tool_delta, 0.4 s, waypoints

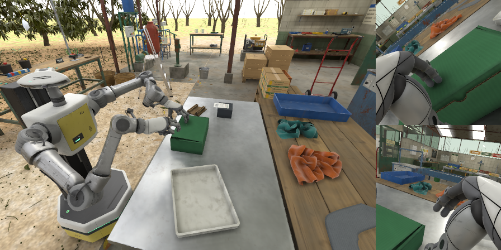R -87 469 673, 39 78 48, 90 -43 -5, 56, tips 13 15 134, 26 87 136, 7 86 136, -11 44 71. L -60 581 936, 22 97 -5, -95 23 22, 75, tips 11 -7 134, 25 -97 135, 7 -100 135, -11 -43 71. Base. Camera 679, 0 55 84, 100 1 0

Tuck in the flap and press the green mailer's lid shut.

R500500500500500500501t500500500i500500500m500500500r500500499 L501503510494500500495t500500500i500501500m500509500r500500500 B500500500
